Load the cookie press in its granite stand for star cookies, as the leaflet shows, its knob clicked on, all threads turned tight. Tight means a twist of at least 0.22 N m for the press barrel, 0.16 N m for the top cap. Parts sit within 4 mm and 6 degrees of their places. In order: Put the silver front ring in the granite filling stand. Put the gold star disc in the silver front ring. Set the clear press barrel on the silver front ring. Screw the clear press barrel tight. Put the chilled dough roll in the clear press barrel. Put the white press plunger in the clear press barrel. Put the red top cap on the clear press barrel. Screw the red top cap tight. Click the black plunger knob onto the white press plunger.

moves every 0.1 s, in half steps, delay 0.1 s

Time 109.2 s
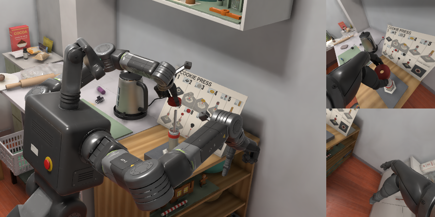C528 R569698526499600500575500566096t515488623i523606624m506606625r490540566l479539560e501660451 L521704646537591516538501408048t516485625i524423626m507421624r490457556l478458551e449666661

L498514500e510498489
Lt502477496m500502500
hold
hold
hold
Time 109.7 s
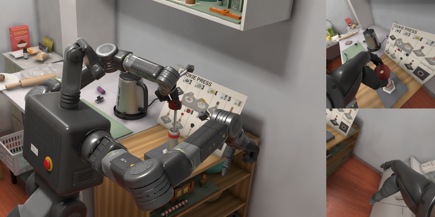C528 R568698526499600500575500566096t515488623i523606624m506606625r490540566l479539560e501661451 L522707646537591519545500411048t515485624i524423626m507421625r490457556l478458551e451665658

L500506500498500502500
L504516501e505496493
L504524499498500502500e503488490
L502526500e504484488
L498530500e503486490
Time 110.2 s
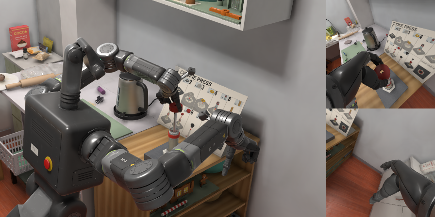C528 R569698526499600500575500566096t515488623i523606624m506606625r490540566l479539560e501660451 L523711646536592517545500410048t515485624i524423626m507421625r490457556l478458551e452664657

L498532502e500484488
L496546501e503490490
L496558501e506510497
L497568504e512528502
L497562504
